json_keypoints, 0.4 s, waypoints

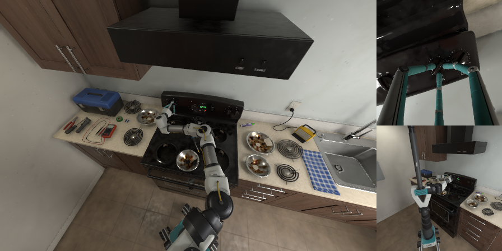R 833 -555 177, 56 -79 -24, 64 23 73, 22, tips 0 -18 200, 16 9 199, -14 8 199. Base. Head -42 50. Camera 63 -60 966, 47 -42 -77, -67 -74 0
{"arm": {"points": [765.6, -460.2, 206.0, 819.3, -560.1, 161.3, 846.5, -550.3, 192.2], "thumb": [0.0, -18.3, 199.6], "index": [15.7, 8.6, 199.1], "middle": [-14.4, 8.2, 199.4]}, "base": [0.0, 0.0, 0.000], "head": [-0.735, 0.880]}

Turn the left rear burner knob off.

{"arm": {"points": [765.7, -459.6, 204.3, 823.3, -560.6, 172.0, 843.3, -548.4, 178.7], "thumb": [0.0, -8.9, 197.4], "index": [5.7, 3.1, 196.1], "middle": [-3.5, 2.1, 196.4]}, "base": [-0.1, -0.1, 0.000]}
